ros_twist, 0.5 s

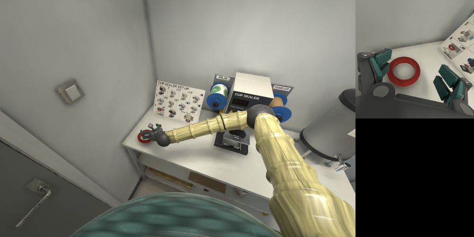R 705 245 118, 65 57 -51, 62 -78 -7, 106. Base. Camera 131 5 840, 70 5 -72, 7 -100 0

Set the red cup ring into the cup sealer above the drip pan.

twist: {linear: {x: 0.005, y: 0.068, z: -0.063}, angular: {x: -0.19, y: -0.01, z: 0.27}}
gripper: {position: 0.106}
cmd_vel: {linear: {x: 0.000, y: 0.000}, angular: {z: 0.000}}
